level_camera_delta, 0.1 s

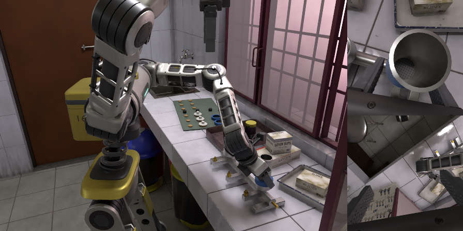R 81 110 689, 0 100 0, 6 0 100, 110. L 283 589 793, 52 83 22, 40 0 -92, 67. Base. Camera 1506, -1 40 92, 100 4 0

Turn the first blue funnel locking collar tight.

R500500500 L500500498500456500500 B500500500
